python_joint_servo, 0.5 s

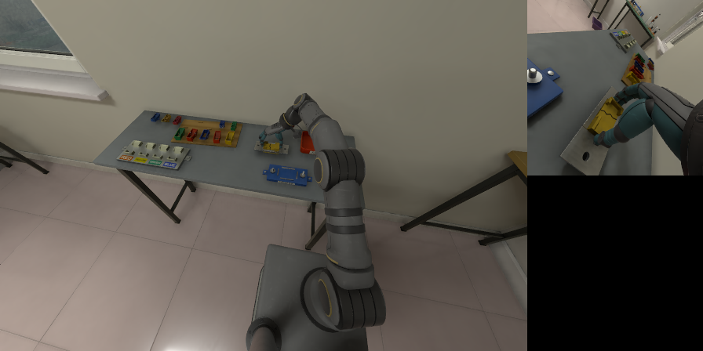R joints -15 50 -1 54 39 70 -87, 561 242 44, -1 0 -100, 0 100 0, 63, tips 12 1 105, 20 77 105, 5 77 105. Torso joints 387. Base. Camera 13 173 576, 58 11 -81, 19 -98 0
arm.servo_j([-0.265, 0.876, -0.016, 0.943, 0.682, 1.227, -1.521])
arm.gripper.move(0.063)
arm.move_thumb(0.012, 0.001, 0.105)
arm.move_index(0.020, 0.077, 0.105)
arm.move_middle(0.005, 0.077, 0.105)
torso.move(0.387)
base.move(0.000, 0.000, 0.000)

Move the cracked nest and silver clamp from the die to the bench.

arm.servo_j([-0.260, 0.887, -0.008, 0.976, 0.688, 1.186, -1.551])
arm.gripper.move(0.048)
arm.move_thumb(0.015, 0.023, 0.104)
arm.move_index(0.019, 0.065, 0.105)
arm.move_middle(0.005, 0.067, 0.104)
